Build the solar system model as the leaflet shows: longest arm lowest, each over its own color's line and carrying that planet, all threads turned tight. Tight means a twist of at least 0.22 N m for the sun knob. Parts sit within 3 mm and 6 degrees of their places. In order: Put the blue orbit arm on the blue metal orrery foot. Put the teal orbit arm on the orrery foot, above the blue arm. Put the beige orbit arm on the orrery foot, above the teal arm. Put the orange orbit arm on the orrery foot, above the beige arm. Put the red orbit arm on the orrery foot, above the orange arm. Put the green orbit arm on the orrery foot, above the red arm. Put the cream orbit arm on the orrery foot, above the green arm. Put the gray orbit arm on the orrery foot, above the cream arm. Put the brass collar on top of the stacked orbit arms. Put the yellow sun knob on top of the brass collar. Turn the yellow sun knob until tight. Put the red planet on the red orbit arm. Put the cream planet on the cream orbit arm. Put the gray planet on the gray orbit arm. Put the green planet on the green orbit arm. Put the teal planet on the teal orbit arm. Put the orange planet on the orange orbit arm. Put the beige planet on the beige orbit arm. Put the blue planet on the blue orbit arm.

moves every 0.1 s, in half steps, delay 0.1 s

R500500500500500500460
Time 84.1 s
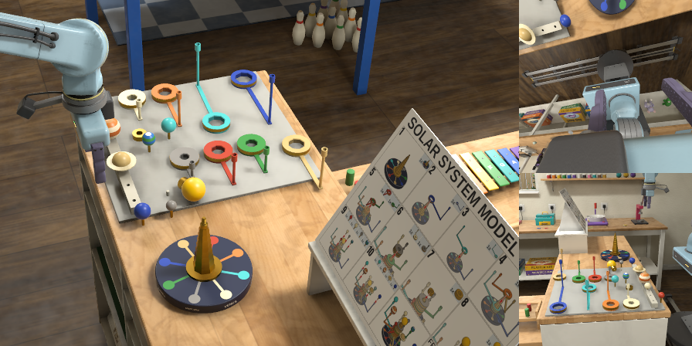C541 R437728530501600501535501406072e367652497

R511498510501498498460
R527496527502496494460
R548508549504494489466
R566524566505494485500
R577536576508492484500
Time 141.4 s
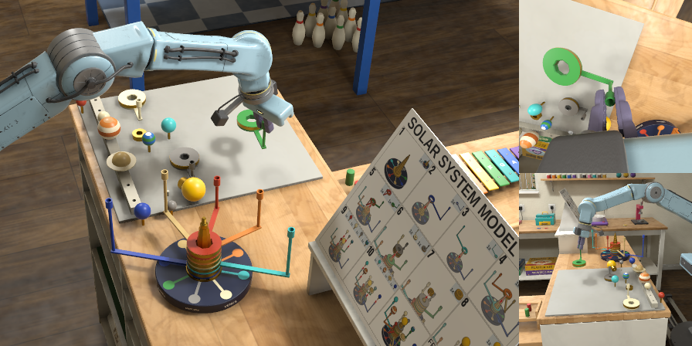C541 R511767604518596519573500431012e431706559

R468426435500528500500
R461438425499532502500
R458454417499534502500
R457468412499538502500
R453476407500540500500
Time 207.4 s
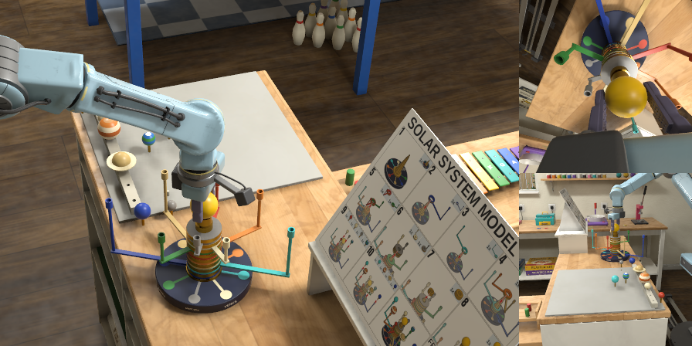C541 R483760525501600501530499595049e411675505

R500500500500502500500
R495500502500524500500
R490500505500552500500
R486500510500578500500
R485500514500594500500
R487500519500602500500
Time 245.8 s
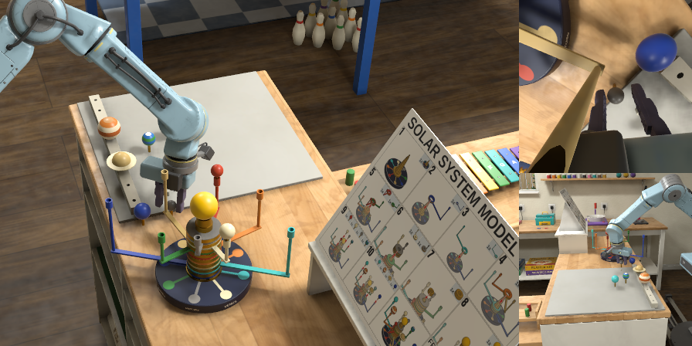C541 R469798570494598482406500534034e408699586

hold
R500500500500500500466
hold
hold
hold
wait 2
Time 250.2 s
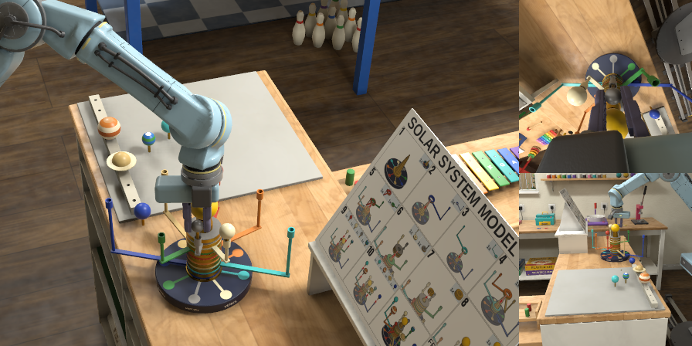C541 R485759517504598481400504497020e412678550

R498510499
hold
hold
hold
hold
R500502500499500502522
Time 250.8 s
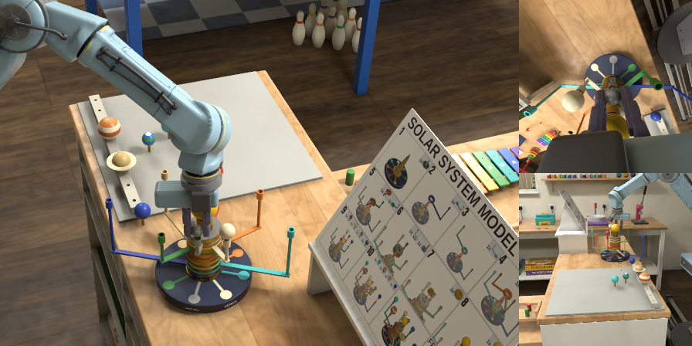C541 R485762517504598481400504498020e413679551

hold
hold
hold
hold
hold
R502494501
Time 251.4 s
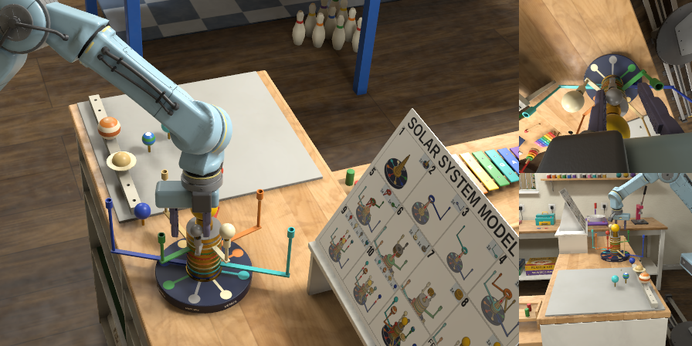C541 R485762517503598481400503498042e413679551

R506488500
R506470502501500498500
R501446503
R494428517
R487426542502498501500
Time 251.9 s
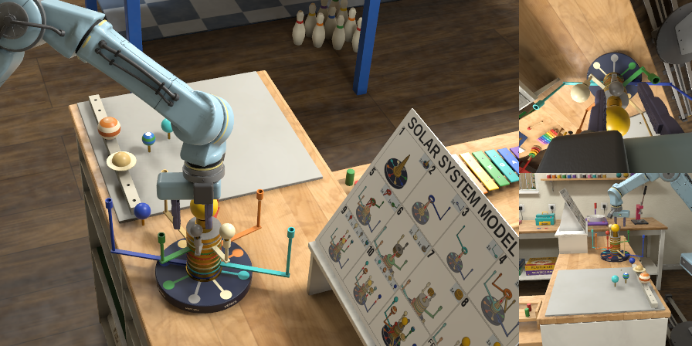C541 R486756518504598481400504498042e411677550

R481452570504496501500
R475490587506496502500
R472522596506496502500
R471534598506496502500
R473538594504496501500
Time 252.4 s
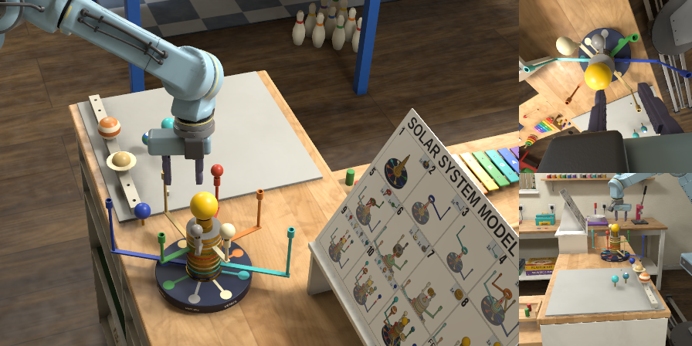C541 R480747536504599485400503495042e402673555

R473540594506496502500
R471540598506496502500e483510543
R473538594506496500500e483512543
R472538596506496500500
R473536592506496502500
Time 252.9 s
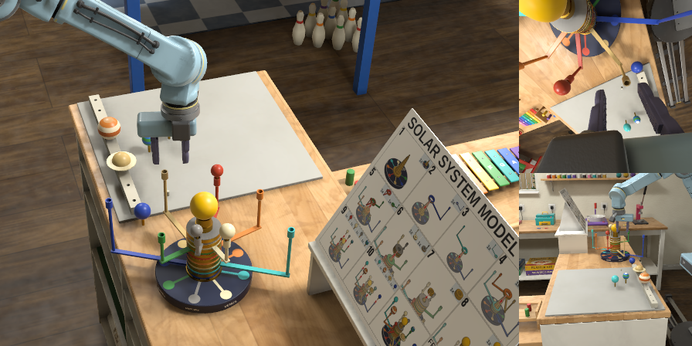C541 R473758562503599490400502491042e397675566

R473538592506494502500
R472540596506494502500
R471538594506496502500
R472538596506496500500
R473538592506496500500
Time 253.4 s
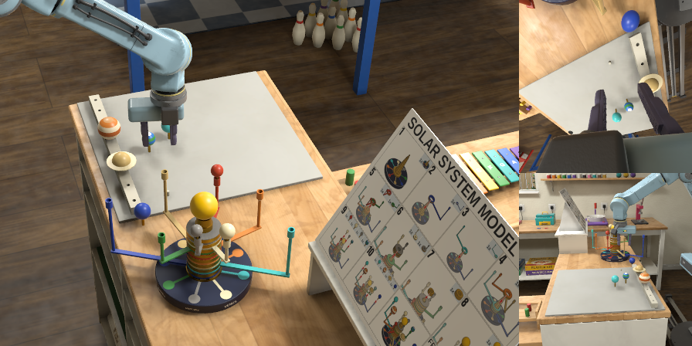C541 R465768588501600495401501487042e393679577

R473538594506494502500
R473538594506494502500
R472538596506496502500
R477540581504496501500
R485544554504498501500
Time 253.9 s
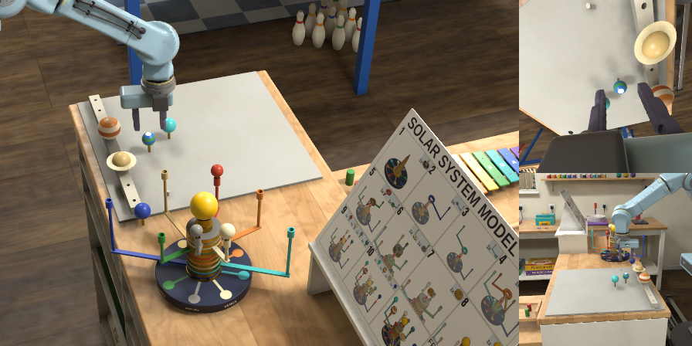C541 R457778614500600500401500483042e391687588

R492536529
R496518511
hold
hold
hold
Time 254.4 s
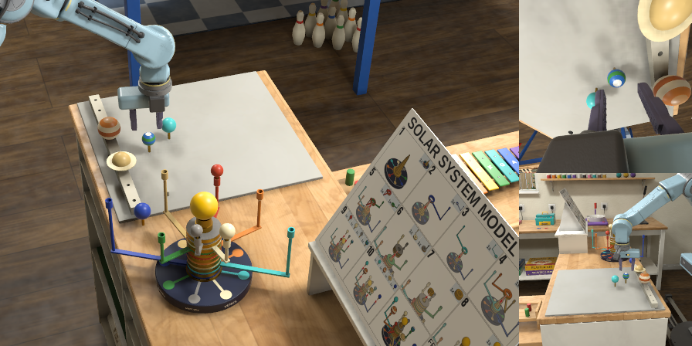C541 R455786622499600501402500482042e392692593

hold
R501514498501498498500
R501530498
R500536500
R500534500
R498526499
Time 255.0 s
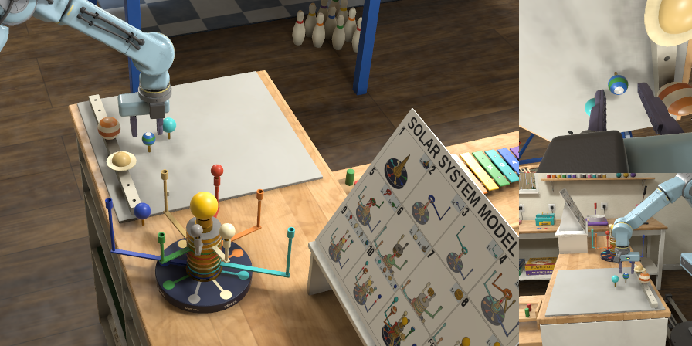C541 R455791622500600502402500481042e393694594

R496520499
R498510499
hold
hold
hold
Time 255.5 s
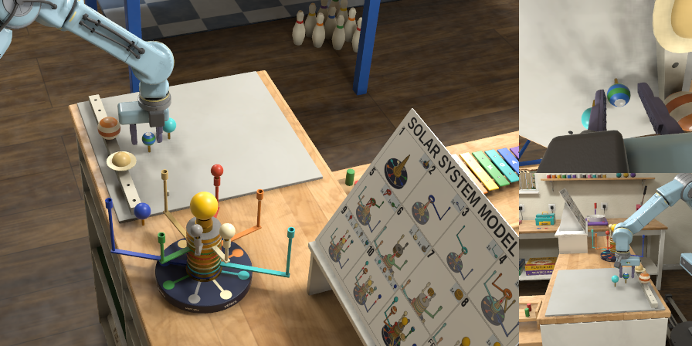C541 R454795621500600502402501481042e394696595

hold
R500500500500500500460
R500500500500500500460
R500500500500500500460
hold
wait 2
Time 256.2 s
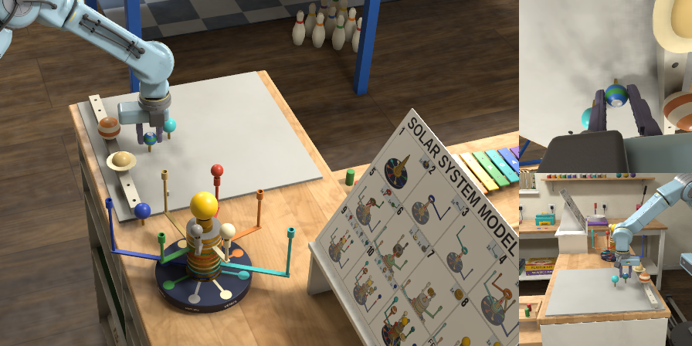C541 R454795621500600502402501481028e394696595

hold
hold
R499484497
R500458494
R497434478
R493428449
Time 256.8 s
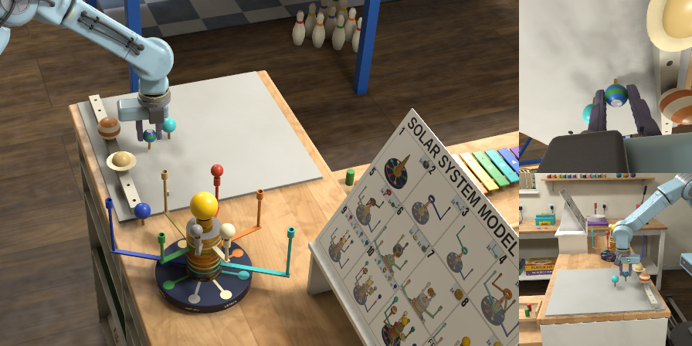C541 R454793621500600501402500481028e393694593

R490436422501500498500
R488454404
R490468399
R491470395498500499500
R495470394
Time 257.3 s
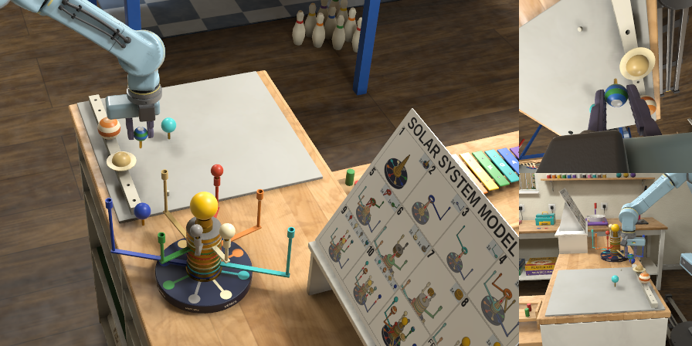C541 R452776600502600502402502481028e388678579

R502470394
R506468394501500498500
R510466395
R514468397
R518468396498502499500
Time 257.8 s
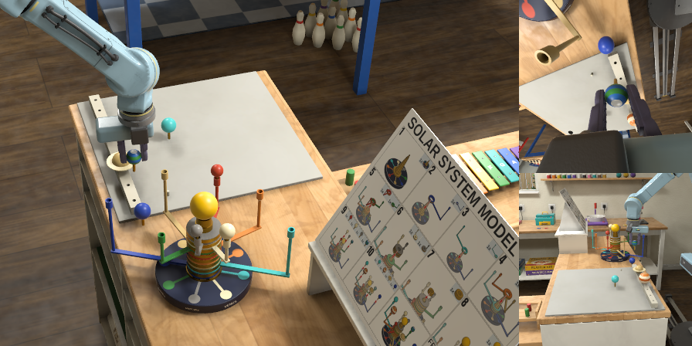C541 R453768572503600502402504481028e387668563

R521468399499502497500
R526468399
R532468399501500498500
R538468401
R541468404501500498500
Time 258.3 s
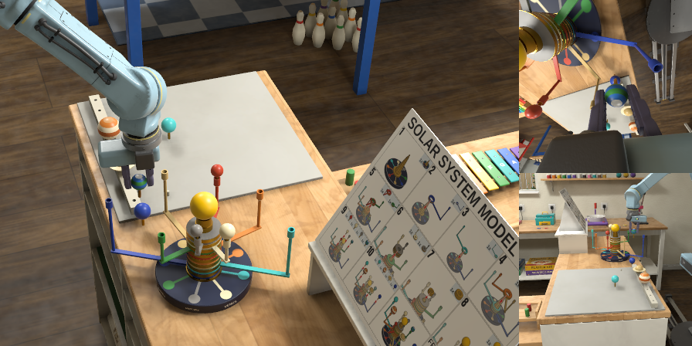C541 R459759544505600502402505481028e389664550

R543468405
R540480419
R533500437
R519512464499500497500
R508508484
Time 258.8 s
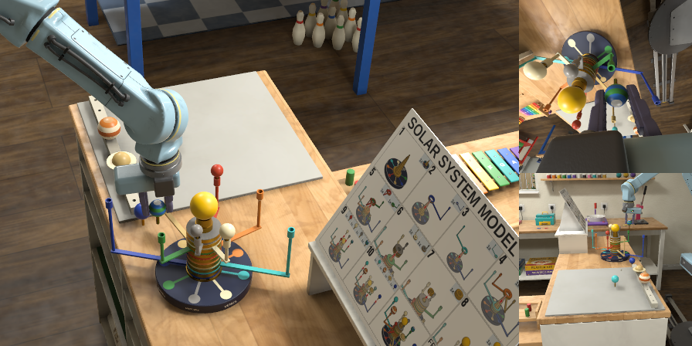C541 R470753521506600502402506481028e397666541

hold
hold
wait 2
R499508502
R499518502503498499500
R499522502
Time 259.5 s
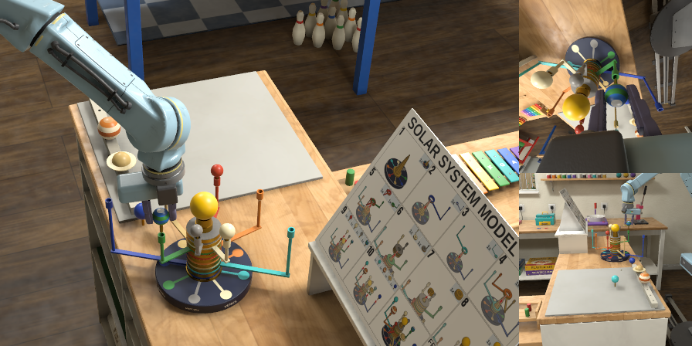C541 R471755519507600502402507481028e399667541

R497520501
R497518503
R499516504
R499510502
hold
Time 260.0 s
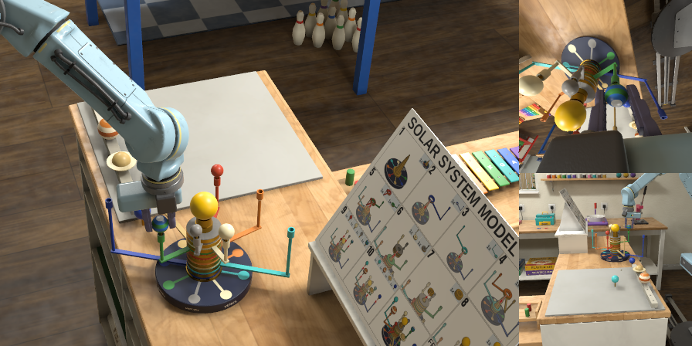C541 R470760520507600503402508481028e400668541

hold
hold
hold
R500500500500500500518
hold
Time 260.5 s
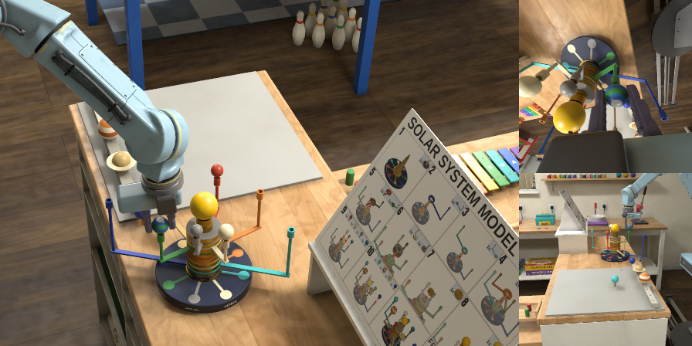C541 R470761520507600503402508481028e401668541

hold
hold
hold
hold
R502496501
R506490502
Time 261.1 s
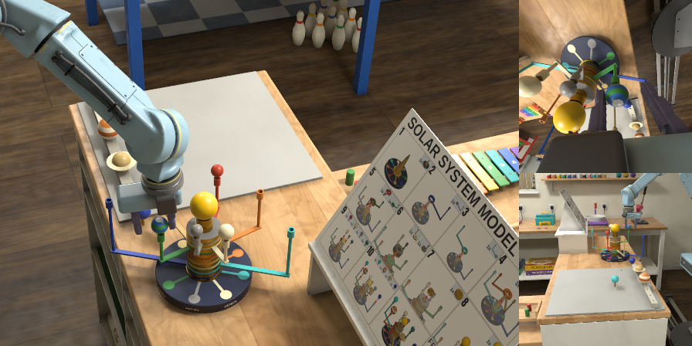C541 R470760520507600503402508481046e401668541

R505472504
R502446507500498500500
R497448533498488499500
R491478571496472501500
R488506600496462501500
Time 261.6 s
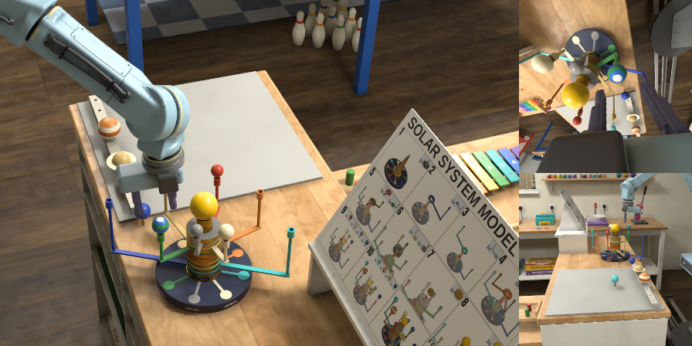C541 R471751525507600502404508474046e396665541

R486520603496460501500
R486524603494460500500
R488526606494458500500e490508545
R486524605494460498500
R488524606495460496500
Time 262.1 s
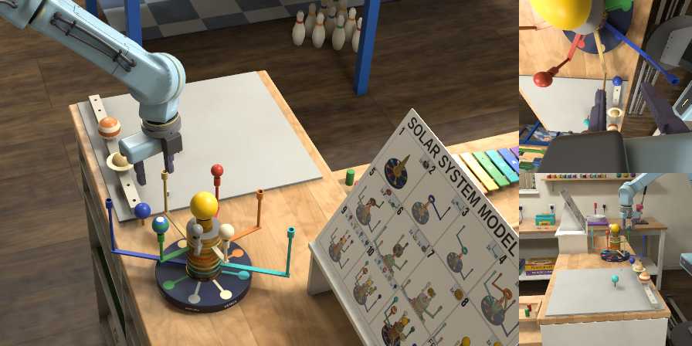C541 R467756550507600500418506443046e392666550

R488526604495460496500
R487526608496458499500
R486524605496460499500
R488526606495460496500
R488526606496460494500
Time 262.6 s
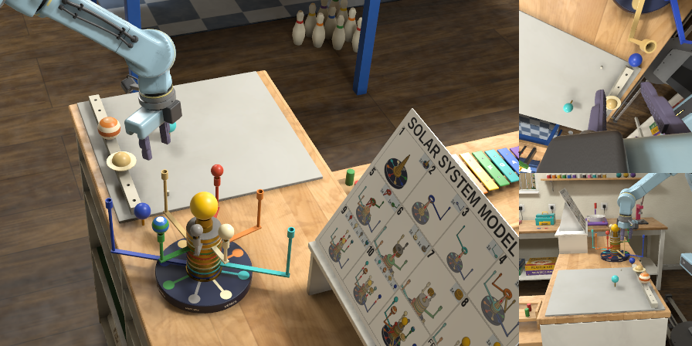C541 R463763582510599498448504415046e391669562

R488524606498460495500
R488524606497460497500
R488524604498460495500
R488526604498460495500
R486524603498460495500
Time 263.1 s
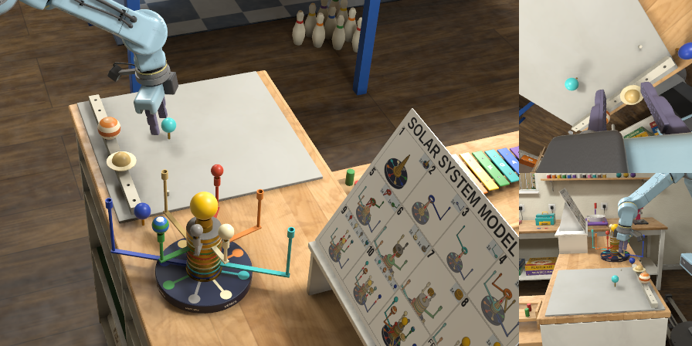C541 R460769608515599499480502402046e391676574

R488530606499460496500
R491534603500464494500
R497544580499472496500
R501558551501482498500
R508548520501492498500
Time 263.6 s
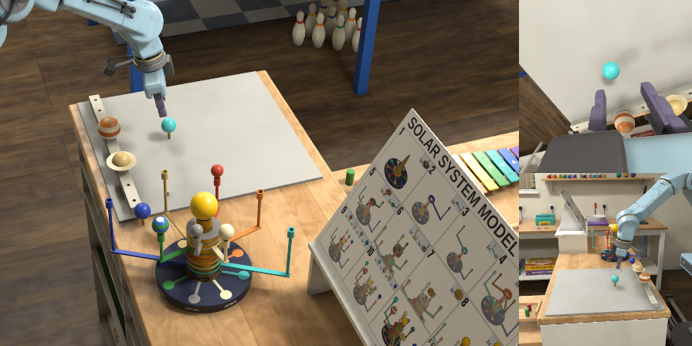C541 R457780636519598504516501401046e393688587

R505522504
R500504500
hold
hold
hold
R504516501
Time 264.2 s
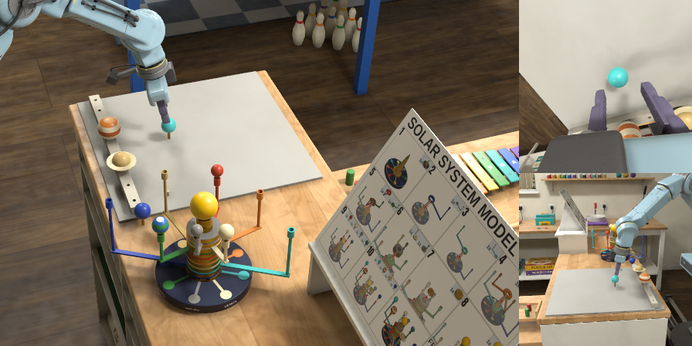C541 R457784637519598504518501402046e395692589

R508534503
R508540501
R508534501
R507528498
R505520498
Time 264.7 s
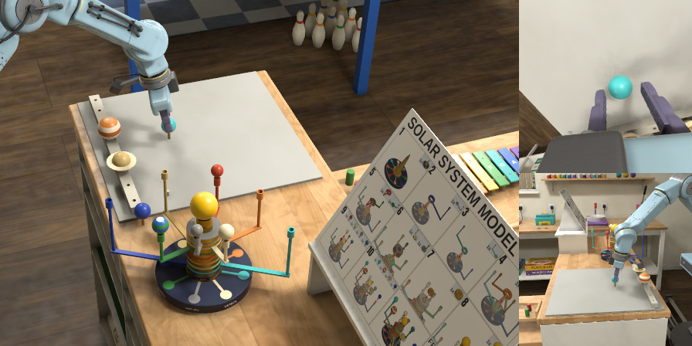C541 R459791638519598504518501402046e398696592

R501510496
hold
hold
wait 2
R500500500500500500460
R500500500502500501460
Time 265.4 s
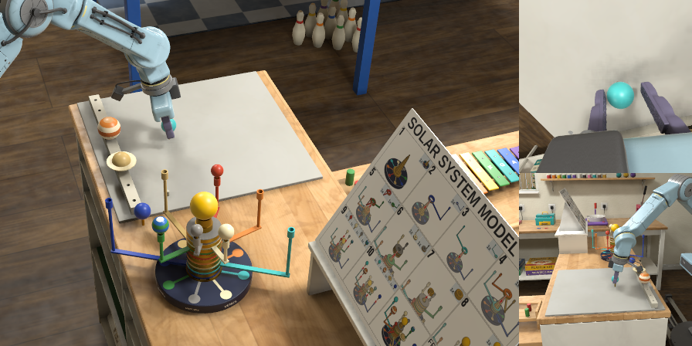C541 R459795637519598504518501402046e399698592

R500500500502500501460
R500500500500500500462
hold
hold
hold
